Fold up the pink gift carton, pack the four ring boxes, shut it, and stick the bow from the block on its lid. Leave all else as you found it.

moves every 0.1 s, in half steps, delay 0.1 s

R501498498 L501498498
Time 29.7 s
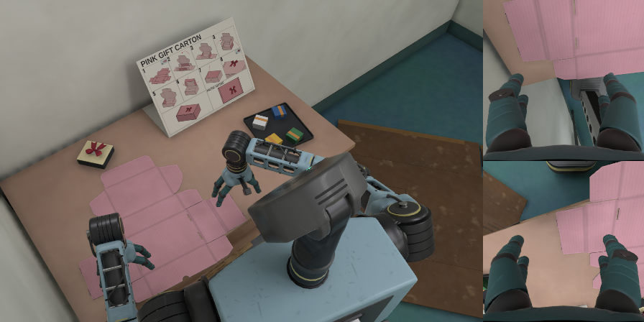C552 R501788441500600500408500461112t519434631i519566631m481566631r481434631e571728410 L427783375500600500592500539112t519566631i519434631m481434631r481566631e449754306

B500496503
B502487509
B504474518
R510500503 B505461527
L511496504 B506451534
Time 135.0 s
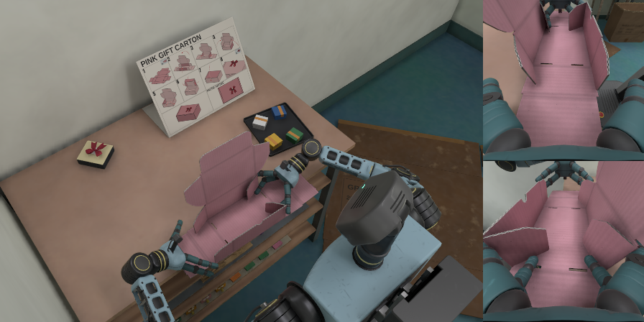C552 R525811451431539439434500575112t518404611i519595613m481542632r481450632e631791451 L472810405568550554563500422112t519593614i519407614m481409615r481593615e476792311

R503514490502500497500 L530506535507504492500
R507514485503500495500 L556508562512506484500
R507514485 L554506561512506484500
R507514488r500500499
Rr500499498 L515500514
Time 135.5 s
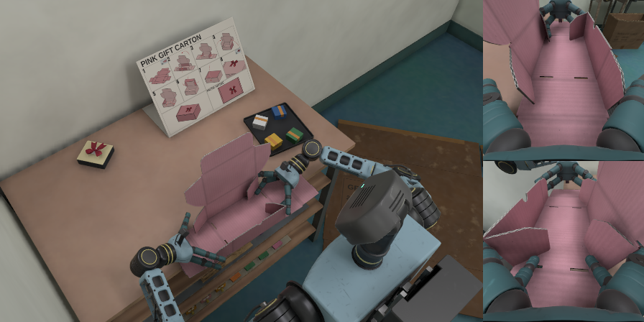C552 R525811450431540440434500575112t518405612i519595612m481544632r481452632e632790451 L479810412572542555561500420112t519595613i519406613m481408615r481594613e478795317

Rr500497497
Rr500496497 Lt499499500
Rr500495498
Rr500494499
hold
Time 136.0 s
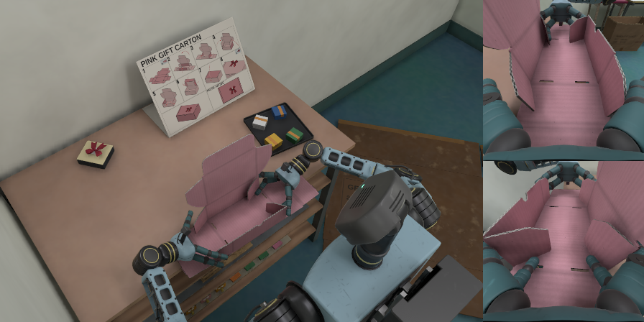C552 R526811450431540440434499575112t518405612i519596612m481545632r481452629e633790451 L480810413573541555560500420112t518592615i519406613m481408615r481594613e478796318

L503500499t500503497
Lt500505496
Lt500505495
Lt500505496
hold
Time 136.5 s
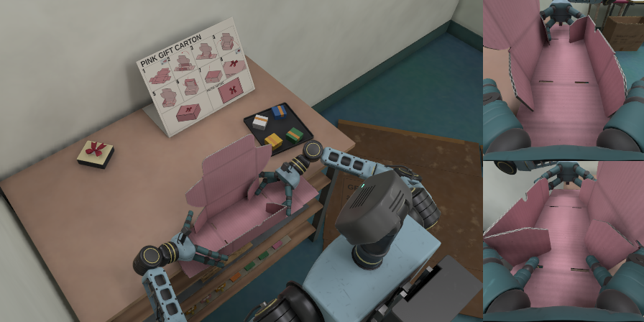C552 R526811450431540440434499575112t518405612i519596612m481545632r481452629e633790451 L480810413573541555560500420112t518594613i519406613m481408615r481594613e479796318

Lt501503497
hold
Lt501499501
Rm500503500r500499502 Lt500499501
Rm500509500r500503503 Lt500499501
Rm500511499r500506503
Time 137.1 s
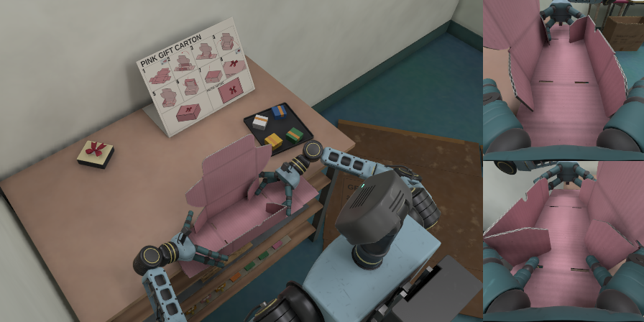C552 R526811450431540440434499575112t518405612i519596612m481545632r481452630e633790451 L480810413573541555560500420112t519596611i519406613m481408615r481594613e479796318

Rm500513498r500506503 Lt500498501
Rm500516497r500503503
Rm500517496r500499502 Lt499499501
Rr500495500 Lt499503498
Lt499504497
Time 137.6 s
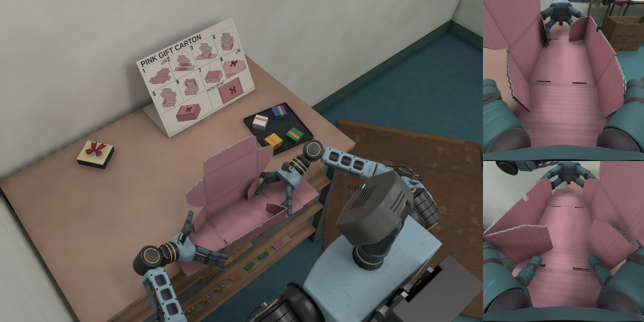C552 R526811449432540439434500575112t518405612i519596612m481549632r481456633e633790451 L480810413573541555560500420112t519591616i519406613m481408615r481594613e479796318

Lt500502498
hold
hold
Lt500499500
Lt500497503i500509508m500508507r500494505
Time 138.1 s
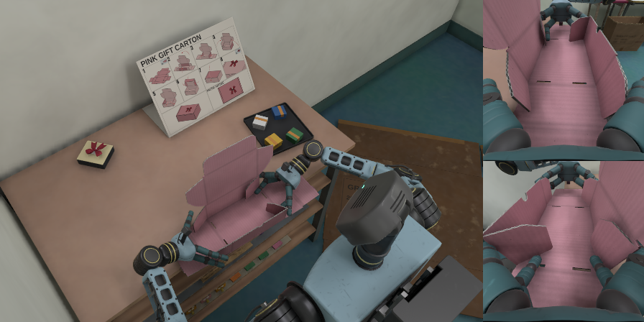C552 R526811449431540439434500575112t518405612i519596612m481551632r481455633e633790451 L480810413573541555560500420112t518595612i519406613m481408615r481594613e479796318

Li500514511m500514510r500488510
Li500514511m500515511r500487511
Li500515510m500515510r500485511
Lt500496503i500516509m500516508r500485509
Lt500487510i500515508m500516508r500484509
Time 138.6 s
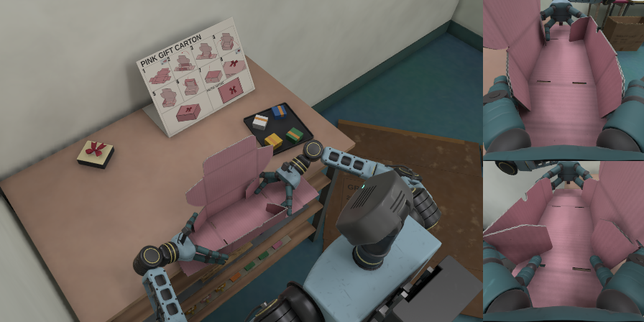C552 R526811449431540440434500575112t518405612i519596612m481551632r481455633e633790451 L480810413573541555560500420112t518592615i519419624m481422625r481583623e479796318

Lt500476515i500513506m500516506r500484508
Lt500479512i500515506m500514505r500483507
Lt500477510i500515505r500483506
Lt500472508i500515505m500508502r500491503
Lt501470506m500506500
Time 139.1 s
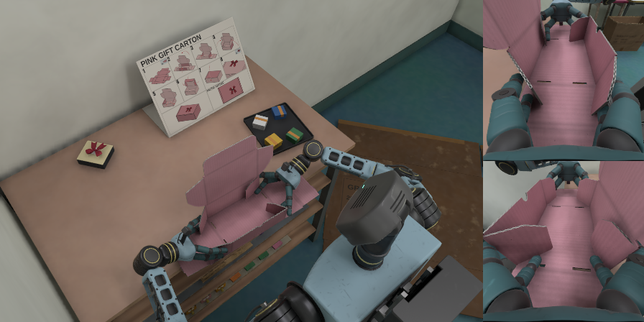C552 R526811449431540440434500575112t518405612i519596612m481551632r481455633e633790451 L480810413573541555560500420112t518569630i519436632m481442634r481562634e479796318

Lt501469504r500500499
Lt501474501m500504500r500500499
Lt500483498m500506500
hold
hold
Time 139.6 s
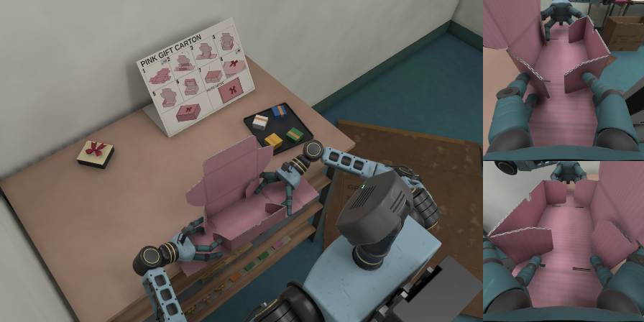C552 R526811449431541440434500575112t518405612i519596612m481551632r481456633e633790451 L480810413573541555560500420075t519533635i519442635m481449634r481557634e479796318

Lm500506499r500495500
L509498508498502503500t500499500i500502501m500502500r500498500
R498514496503502499500 L524494522495504509500t500501501i500499500m500498500r500501500
L539492535490504513500t500503500i500497499m500494501r500505499
L550494544489504514500t500506500i500495498m500492501r500507498
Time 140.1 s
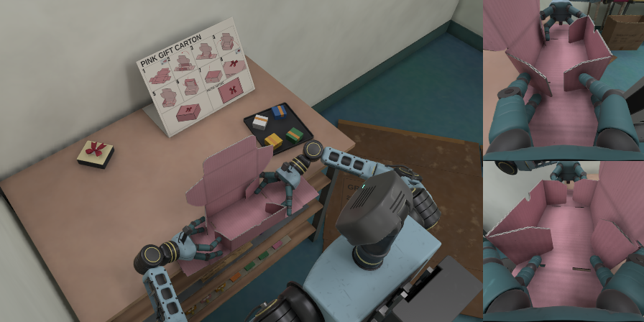C552 R526811450431541440434500575112t518405612i519596612m481551632r481455633e633790451 L481810414573542554560500420071t519530634i519443635m481455634r481555634e478796318

L556498547t500512498i500489495m500489500r500510496
L558502547496502507500t500522496i500486492m500491498r500508497
Rm500501500r500496498 L550510537t500524495i500484491m500495497
Rm500500501r500494497 L537518527t500511498i500504497m500502496r500489501
R495514490m500500502r500493497 L527522516t500502500i500508499m500505498r500488503
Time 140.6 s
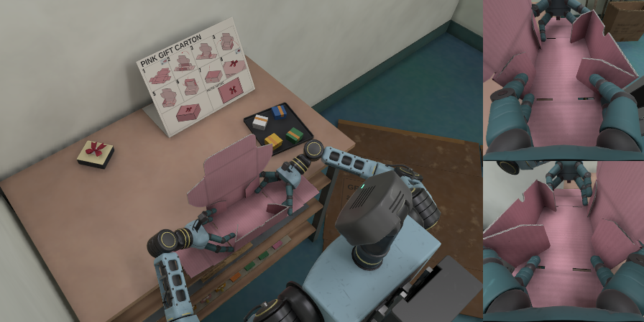C552 R527811450431541440434500575112t517403610i519596611m481552631r481453632e634790451 L489810421571551549557501418092t519549631i519441632m481443634r481571629e478796324

R494514487501506498500m500498503r500492497 L523522509t500496501i500508499m500506498r500488504
R495512485501508498500r500491498 L519516504i500503500m500502499r500491506
R496512484499510497500m500499501r500491499 L519514500t500497500m500501500r500500501
R494514483499512497500 L518514497t500489500i500514501m500515501r500487505
R493514484 L519514495t500478499i500532498m500532499r500469508
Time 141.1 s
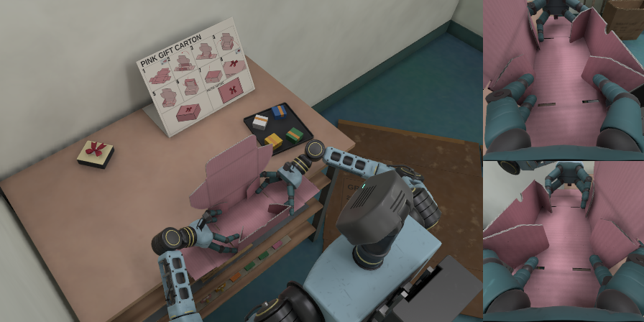C552 R527811450431541440434499575112t517402609i519596611m481551634r481450629e635790451 L492811422571551548556500417085t519550631i519449631m481449631r481576625e478796325

R492514486 L519514495t500472497i500543494m500543495r500456509
Lt500484499i500527497m500533498r500464510
R491514488500508496500 L515508507t500516501i500480500m500491499r500482505
L511496513t500530501i500466502m500474499r500471505
L494488506t500533500i500465501m500468499r500467505
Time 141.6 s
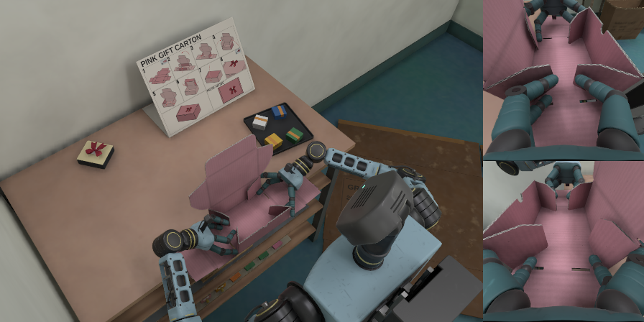C552 R528811449430540441435499576112t517402609i519596611m481550634r481448629e636790450 L493811420572551547555501416028t519527630i519482630m481474631r481571626e479797323

L467484489t500523497i500475498m500469497r500464505
L443482470t500515497i500483497m500487498r500462504
R495514490m500502498r500505503 L427484454t500508498i500488497m500501500r500463503
Rm500503497r500507503 L434488455t500506498i500495498m500507501r500466501
Rm500505496r500507503 L454492468i500505501m500507502r500472500
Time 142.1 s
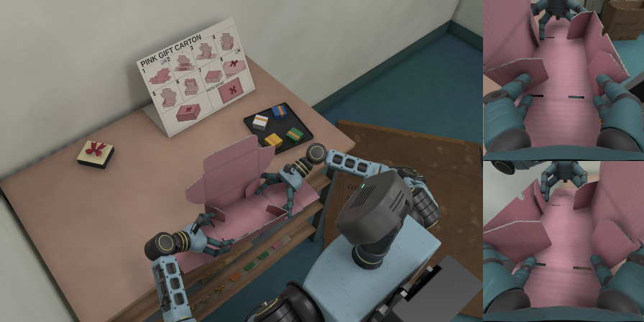C552 R527811448428540444438499578112t518404611i519596611m481553633r481448630e637790450 L486809416571550549557500418096t519555631i519443630m481442630r481552630e477795320

Rm500502497r500509503 L477498484t500496501i500508502m500505501r500499501
R501512498499498497500m500500499r500510502 Lt500490502i500508502r500516501
Rm500498501r500511501 Lt500490502r500521501
R501512498 Lt500493501r500516500
hold
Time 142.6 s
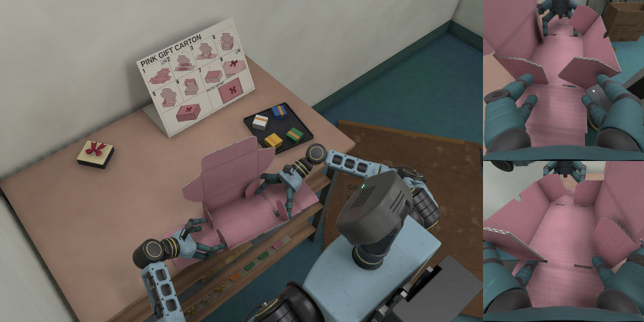C552 R526811448428541443438500578112t518405612i519596611m481554630r481451632e636790450 L480808412570550551558500419088t519553631i519449631m481450631r481541632e476793318

hold
R502508501494494494500 L501506503498500503500t500503500i500497500m500496500r500506499
R502506504487490490500 L499510506494498506500t500515500i500485500m500485500r500517499
R504508505485484493500m500497502r500498498 L498514508492496509500t500528492i500473493m500473493r500528493
R506510506486480496500m500495503r500492497 L499514509492496509500t500541480i500463485m500464485r500537485
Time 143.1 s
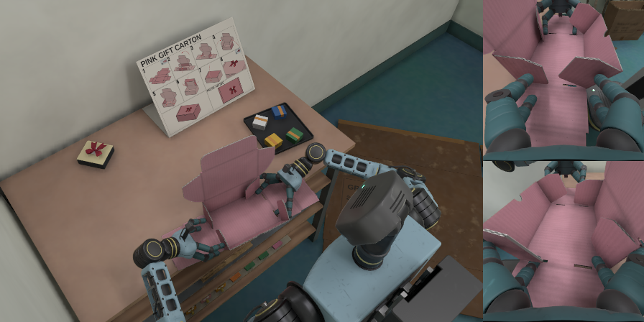C552 R527811449430541442437501577112t518405612i519596611m481554631r481457633e635790450 L480808412570551550558500419092t519555631i519446631m481446631r481553631e476793318

R509512505487476499500m500494503r500492498 L499516509494496510500t500535478i500467482m500468482r500532482
R509512505488476500500m500494503 L499516509494496510500t500520487
R506512501489482498500m500494503 L498516508494496510500t500505496
Rr500500501 L499514509492496509500
L505510510t500498502
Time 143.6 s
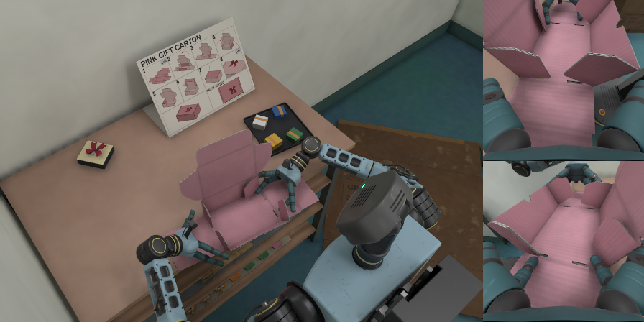C552 R528810451437537432428503569112t518405612i519596611m481552633r481451631e630790452 L480812414565558549561500420112t519596611i519407614m481408615r481592615e475793319

L513508513m500498498
L519504516499498502500
L522502518499500502500
L516502524499508502500
L510500530500514500500
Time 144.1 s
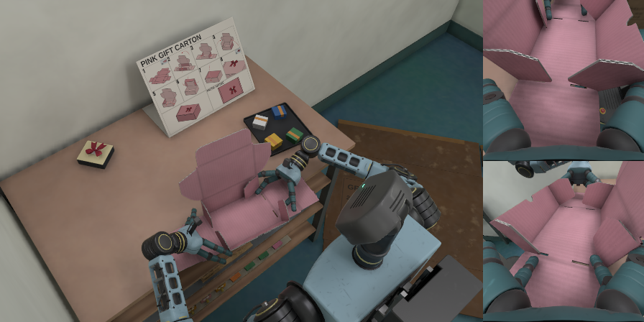C552 R528810451437536431427503568112t518405612i519596612m481552634r481451631e629790452 L482813417562562548562500421112t519595612i519406613m481408614r481592615e475793320

L509502528500520500500
L509500524500522500500
L510500515t500497503
Lt500496504
Lt500495504
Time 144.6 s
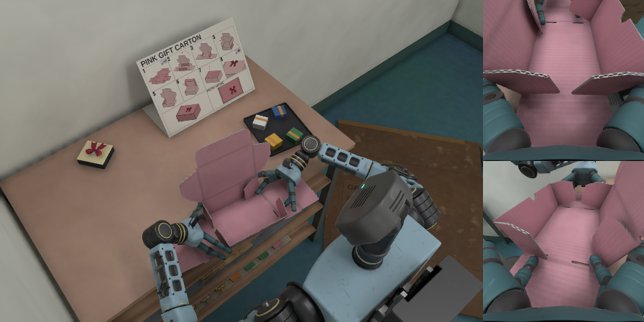C552 R528810451438536431427503568112t518405612i519596612m481552634r481451632e629790452 L484813421568561540551499414112t519597610i519405613m481408614r481592615e475792329

hold
L502502504i500501500
hold
hold
Lt500501499i500501500
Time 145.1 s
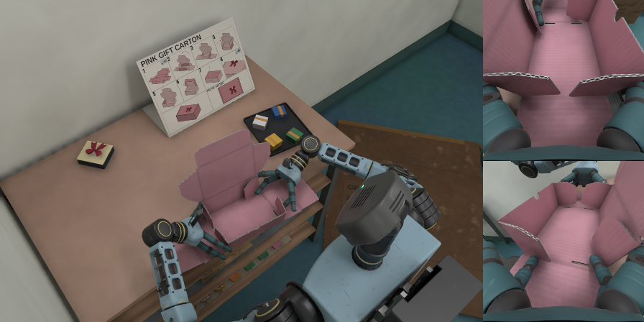C552 R528810451437536431427503568112t518405612i519596612m481551634r481451632e629790452 L484813421569561539550499413112t518591615i519406613m481408614r481592615e474792330

Lt500502498
Lt500503498i500497497
Rm500504500 Lt501503498i500496496
Rm500501501 Lt501502498i500495495
Rm500497502 Li500495495
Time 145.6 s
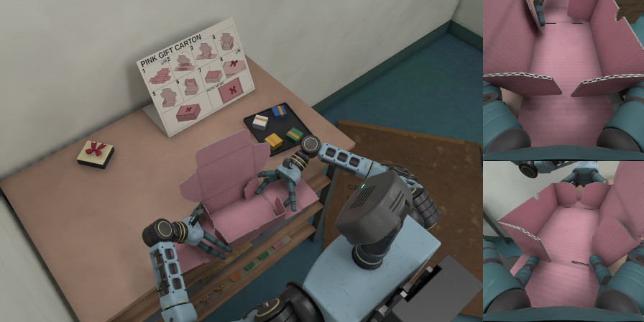C552 R528810451438536431427503568112t518405612i519595612m481552634r481451632e629790452 L484813422568561540551499414112t518595612i519409615m481408614r481592615e475792330

Rm500495503 Li500494494
Rm500494503
R500514493m500495502 Li500493494
Rm500500501
Li500494494
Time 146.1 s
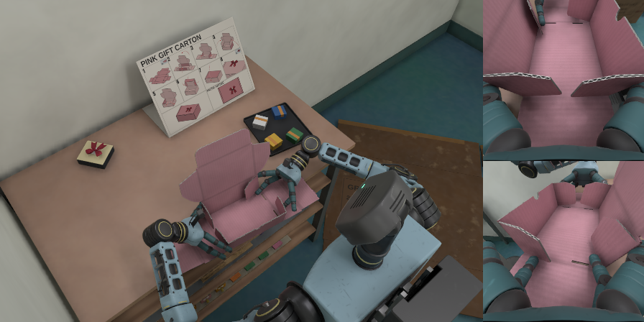C552 R528810451437536431427503568112t518405612i519595612m481551636r481451632e630790452 L484813422568561540551500414112t519594613i519407614m481408614r481592615e475792330

Lt500501499i500500499
R500514493492496493500 Li500503503
hold
Li500501500
hold
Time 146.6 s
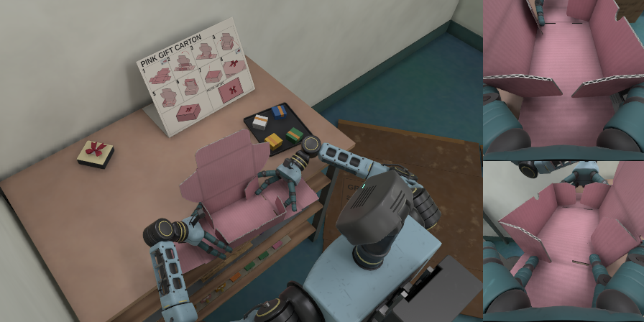C552 R529810451437536431427503568112t518405612i519595612m481552636r481451632e630790452 L484813422568562539550500414112t519595613i519405612m481408614r481592615e475792330

L500502500500500500500
Li500498498
Rm500514496 Li500496497
Rm500517494
R500512493494498494500 Li500497497
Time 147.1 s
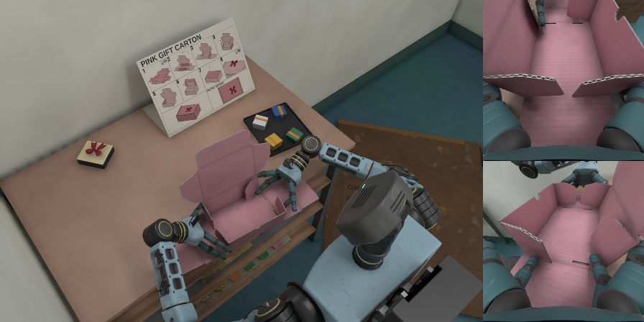C552 R529810451437536431427503568112t518405612i519595612m481552636r481451632e630790452 L484813422568561540551500414112t519595613i519407614m481408614r481592615e475792330

R502508492498498496500m500517494
R504504493499500497500m500517493
R507500492500500500500 L502500501i500501501
R508498495
Rm500501500
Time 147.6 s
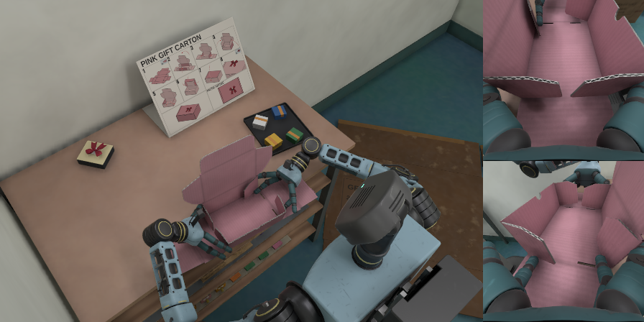C552 R529810450437536431427502568112t518405612i519596611m481562633r481451632e631791451 L484813422568561539550500414112t519595613i519406613m481408614r481592615e475793330

Rm500496502
Rm500494503
Rm500494503
Rm500495502
Rm500499501
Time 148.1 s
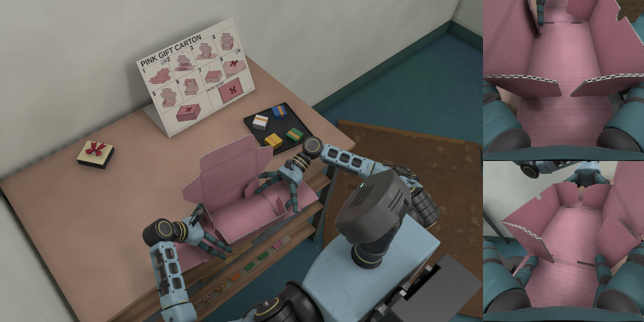C552 R530810450437536431427503568112t518405612i519596611m481560634r481451632e632790451 L484813422568561539550500413112t519595613i519405612m481408614r481592615e475793330

R500500496
Li500502501m500501500r500501500
R500500493500502500500 Lt500498501i500503502m500503502r500497502
R498500487499508497500 Lt500496504i500506506m500506505r500492506
R499500483500514496500
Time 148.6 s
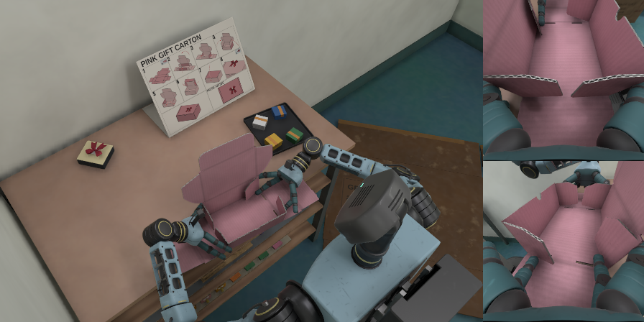C552 R529810449437536431427503569112t518405612i519596611m481558635r481451632e632790451 L484813422569561539550500413112t519593614i519409615m481411617r481592615e475792330

R498500480500518496500 Lt500496503i500505504m500506504r500493505
R496500479499522497500m500509496r500501499 Lt500495504
R494502480498524499500m500508496 Li500503502m500503502r500497502
R492502481501522498500r500502498 Li500501500
R490502485501520498500m500510495r500500499 Lt500495504i500504502m500502501r500497501
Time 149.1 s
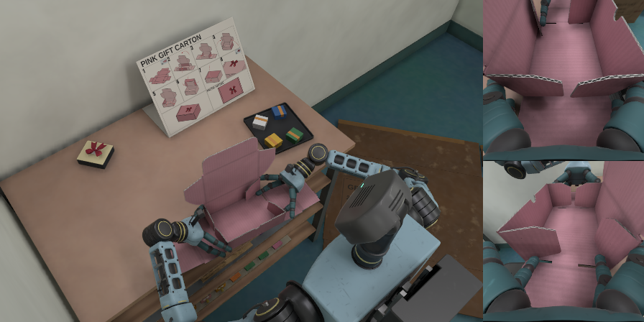C552 R529810446428538441438504578112t518405612i519596611m481561634r481452631e638790449 L484813422569561539550500413112t518592615i519412619m481417621r481583621e475792330

R491502488504520498500m500515493 Li500503502m500501501r500498501
R490502489503518499500r500499501 Lt500497503i500501501m500499500r500501500
R492502490502514501500 Lt500498502i500498499m500497499r500502499
Rm500501500 Li500497498m500497498r500503498
Rm500498502r500498502 Lt501498501i500497498m500497498r500503498
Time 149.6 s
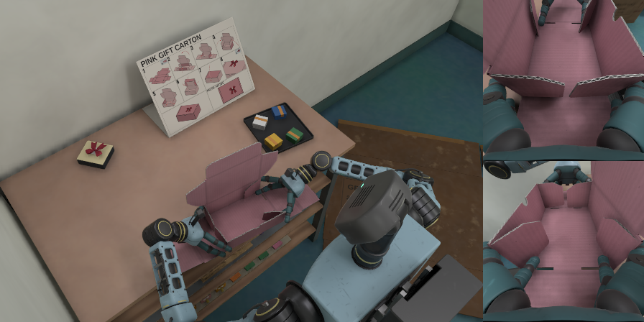C552 R527810445422539451448503585112t518405612i519596611m481565632r481453631e642790448 L484813422569561539550499413112t518591616i519414619m481416621r481583621e474792330

Rm500495503 Lt501500499i500496496m500494494r500508494
Rm500496502r500497501 Lt501500500m500494495r500507495
Rm500501500r500496500
Rm500504498r500495498
R501500498500500500500 L501498498500500500500
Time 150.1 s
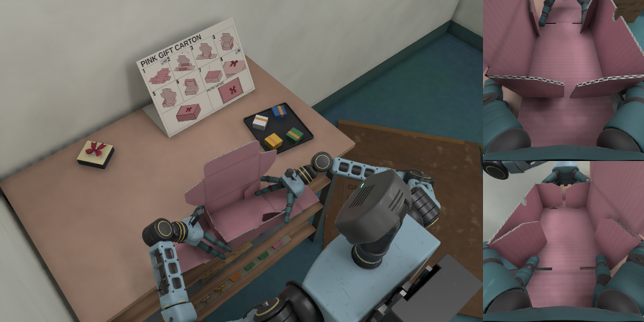C552 R527810445421539452449503586112t518405612i519596611m481562634r481452632e643790447 L484813422569561539550500413112t518592614i519411617m481409616r481591616e474792330

hold
Lt501498501
hold
Lt501498501
Rm500505498r500501500
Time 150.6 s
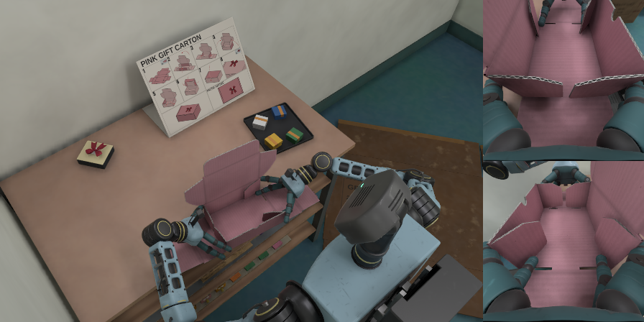C552 R527810445421539452449502586112t518405612i519596611m481563634r481450631e643790447 L484813421569561539549500413112t519590617i519412617m481409615r481591616e474792330

Rm500508496r500502500 L502500501t500501499
R498500499m500511495r500503501 L503502502499496502500t500502498
Rm500513494r500503501 L506502501499494502500t500503498
Rm500515492r500501501
Rm500516492r500498501 Lt500503498
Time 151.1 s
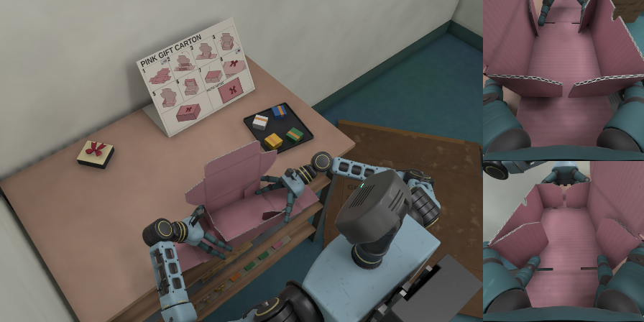C552 R526810445421539452449503586112t518405612i519596611m481565633r481454632e643790447 L484813422568562539550500413112t519591616i519412617m481409615r481591616e474792330

Lt500501499
hold
Lt500499501
L500498500
Rm500506496r500496498
Rr500493496 Lt501499501
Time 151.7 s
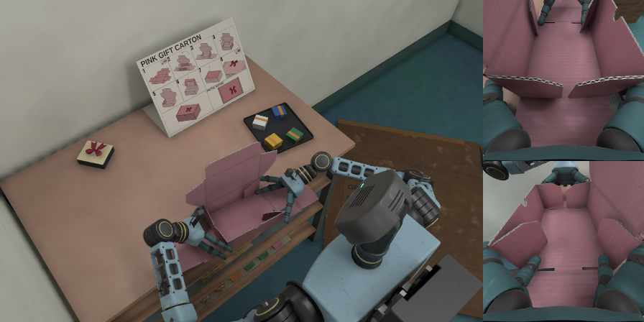C552 R526810445421538452449503586112t518405612i519597610m481566633r481455633e642790447 L484813422568562540551500414112t518593614i519412617m481409615r481591616e475793330

Rr500494496 Lt501498501
Rm500506496r500492496
Rm500506496r500491498 Lt500498502
Rr500493500 L503500499t500499500
Rm500506496r500499502
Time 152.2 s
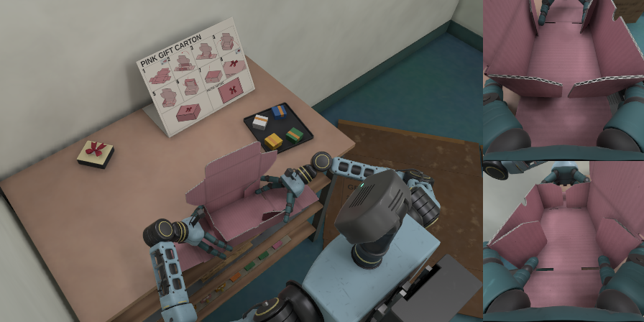C552 R526810445421539452449503586112t518405612i519596611m481565631r481450629e642790447 L484813422568562540551500414112t519590616i519412617m481409615r481591616e475793330

hold
Rm500497501r500503502 Lt500501499
Rm500494502r500504502 Lt501503498
Rm500491502r500505502
Rm500491502r500503502 Lt501503498
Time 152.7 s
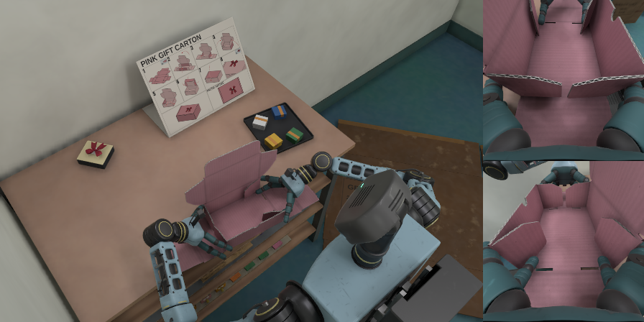C552 R526810445421539452449503586112t518405612i519596611m481563631r481452631e643790447 L484813422568562540551500414112t518589617i519412617m481409615r481591616e475793330

Rr500501501
Rm500499500r500497500
Rm500505499r500493498 Lt500498501
Lt500497502
R497500501500496500500 L502498497500496500500
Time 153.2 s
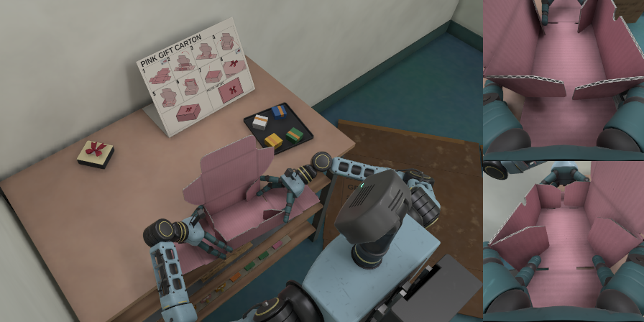C552 R526810445421539452449503586112t518405612i519596611m481556632r481454632e643790447 L484813422568562540551500414112t519593614i519412617m481409615r481591616e475793330

R495500504500492500500m500505499r500499499 L506500494500492500500
R490500508500488500500m500509497 L507500492500488500500
R488500512500486500500m500511496 L508500491500484500500
R487500513500484500500m500513495 L506500490502484501500
R487500513501484498500m500513495 L505500491500482500500i500497498
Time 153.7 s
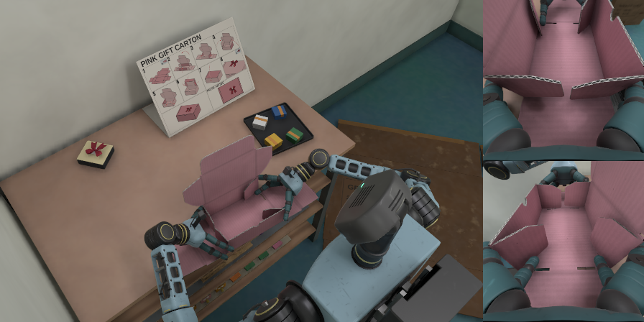C552 R525810447424539448445503583112t518405612i519596611m481559632r481452631e639790448 L485813421566561543554500416112t519590616i519412617m481409615r481591616e475793327

R487500513501486498500m500511496r500498500 L505500491499484502500t500502499
R488500512501486498500m500509497r500496500 L506500494499486502500t500502498i500497497
R491504507502490501500 L505500496500490500500i500499499
R496506502503494502500
R499510497505498503500
